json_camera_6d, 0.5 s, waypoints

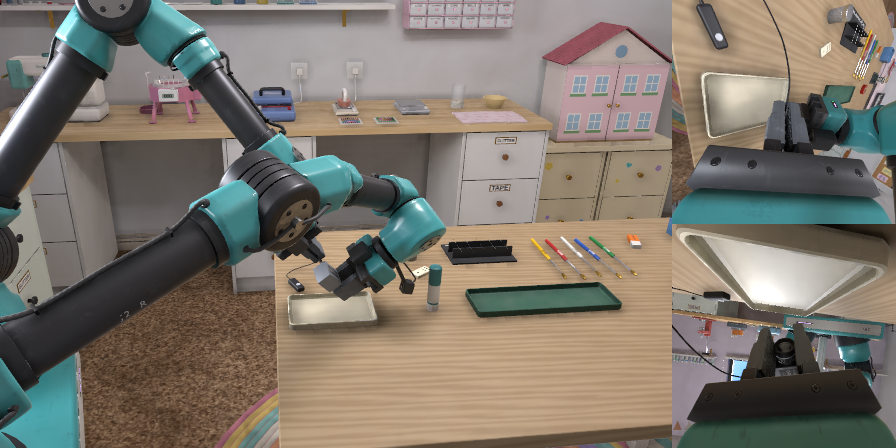R 8 119 1123, -77 60 21, 28 62 -73, 24. L -41 52 1122, 55 52 65, 79 -59 -19, 4. Camera 1433, 0 -91 -41
{"right": {"position": [0.008, 0.119, 1.123], "rotation": [0.566, 0.510, 0.648, 0.283, 0.618, -0.733], "gripper": 0.024}, "left": {"position": [-0.041, 0.052, 1.122], "rotation": [-0.283, -0.619, 0.732, 0.787, -0.586, -0.191], "gripper": 0.004}}

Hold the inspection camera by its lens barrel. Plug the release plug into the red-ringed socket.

{"right": {"position": [0.008, 0.118, 1.123], "rotation": [0.566, 0.514, 0.645, 0.279, 0.617, -0.736], "gripper": 0.000}, "left": {"position": [-0.040, 0.054, 1.119], "rotation": [-0.285, -0.621, 0.730, 0.788, -0.586, -0.190], "gripper": 0.000}}
